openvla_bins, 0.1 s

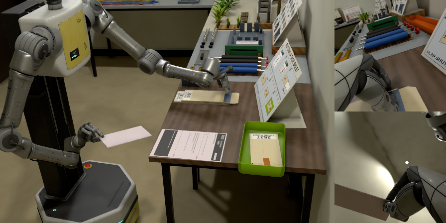R -286 109 1782, 78 24 -57, -8 -88 -47, 0, tips 17 40 133, 19 53 134, 7 48 68, -11 46 60. L 317 -105 2128, 40 81 42, -12 50 -86, 12, tips 16 -30 123, 18 -71 124, 7 -47 81, -11 -43 72. Base. Camera 1000, -7 -87 -49

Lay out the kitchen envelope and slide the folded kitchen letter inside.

128 128 128 128 128 128 0 128 128 128 128 128 128 128 128 128 128 128 128 128 128 128 128 128 128 29 128 128 128 128 128 128 128 128 128 128 128 128 128 128 128
